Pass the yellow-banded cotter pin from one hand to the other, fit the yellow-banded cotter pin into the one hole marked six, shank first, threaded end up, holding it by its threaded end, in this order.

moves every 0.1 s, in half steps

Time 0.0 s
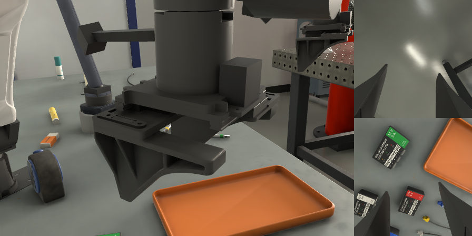C519 R491539319501600500556500583075 L574540443499600500556500583075

L500500500500500500460
L484502498500506500460
L461506495500516500460
L432508491500530500500
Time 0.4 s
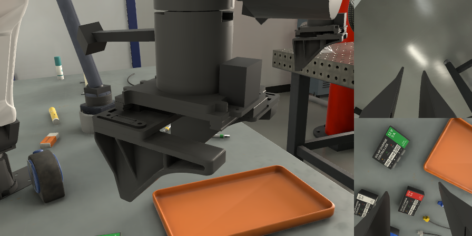C519 R491539319501600500556500583075 L570540442499600500559500580028

L404510485500544500500
L386512482500554500500
L379514481500558500500
L374514480501560498500
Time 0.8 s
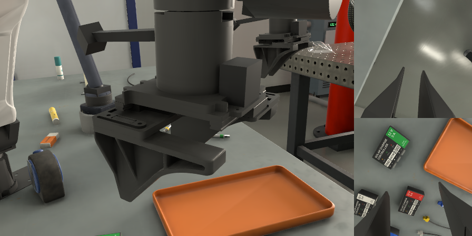C519 R491539319501600500556500583075 L551542439499600500582501557026

L376514484501558498500
L375512483500560500500
L380512482500560500500
L382514481501558498500
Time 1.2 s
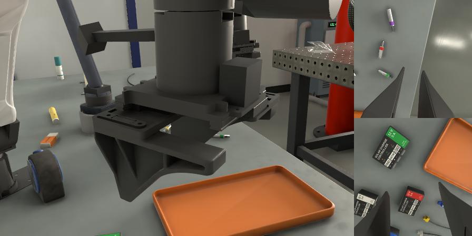C519 R491539319501600500556500583075 L525545435500600500599500516026

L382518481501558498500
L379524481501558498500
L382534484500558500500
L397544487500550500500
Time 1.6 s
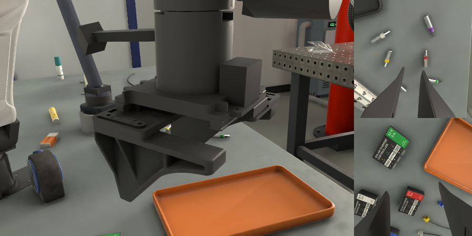C519 R491539319501600500556500583075 L503550431500600500598500479026

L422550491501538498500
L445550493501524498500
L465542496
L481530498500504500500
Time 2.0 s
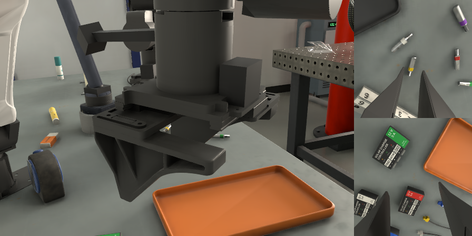C519 R491539319501600500556500583075 L493559430500600500594500465026

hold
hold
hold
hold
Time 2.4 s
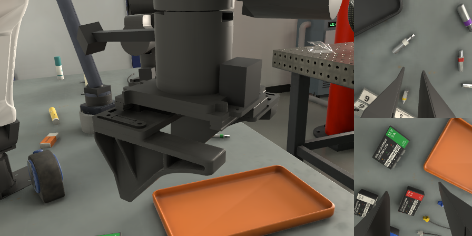C519 R491539319501600500556500583075 L493560430500600500593500464026

hold
L491502476
L480502450
L476502429
L474502425
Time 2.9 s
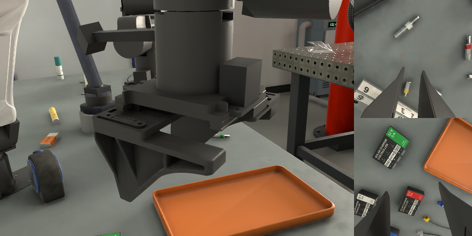C519 R491539319501600500556500583075 L490560422500600500594500465026

L478502436
L485500454
L492500474
hold
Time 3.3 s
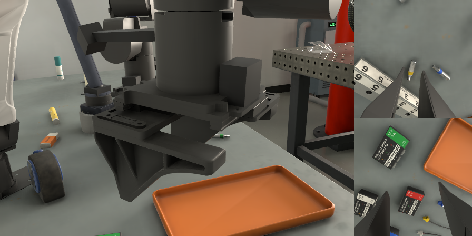C519 R491539319501600500556500583075 L486560413500600500594500465026

hold
hold
L500510500504502501500
L499520502509504502500
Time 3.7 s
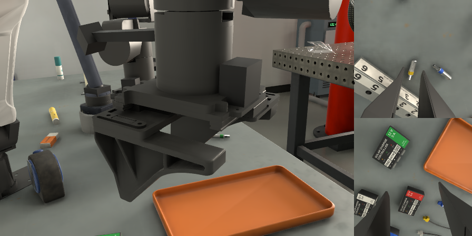C519 R491539319501600500556500583075 L486561413500600501593501464026

L498528503509506502500
L500530503509506502500
L502524501
L499518502
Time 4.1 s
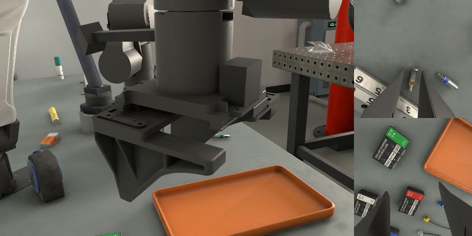C519 R491539319501600500556500583075 L486566413499600506592503462026

hold
hold
hold
L499504502499500502474
hold
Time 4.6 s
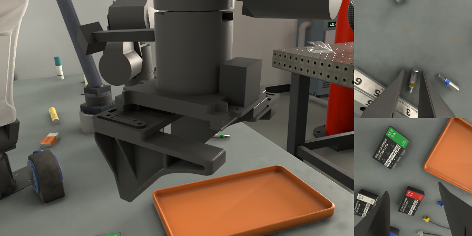C519 R491539319501600500556500583075 L486567413499600506592503462024

hold
L501500498
R500498503500498497500 L502496497
R502494524500492490500 L502482497
